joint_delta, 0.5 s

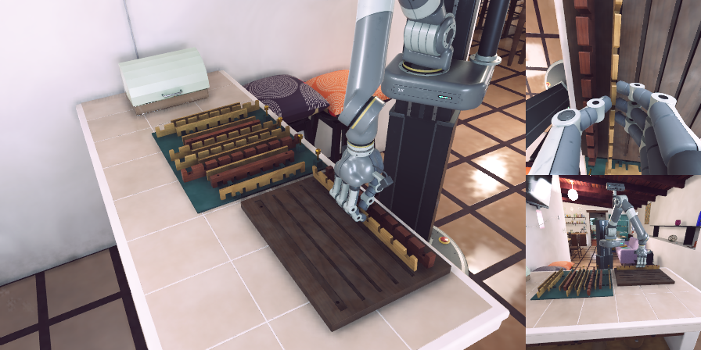R joints 16 38 16 110 -26 44 31, 553 -11 86, -7 3 -100, 84 -54 -7, 3, tips 0 -14 175, 30 12 178, 0 12 178, -30 12 178. Torso joints 863. Base. Camera 1379 244 794, -68 -45 -58, -51 86 -6

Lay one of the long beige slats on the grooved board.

R492521489491495487509497t500513494i500492497m500493498r500492497 B500500500
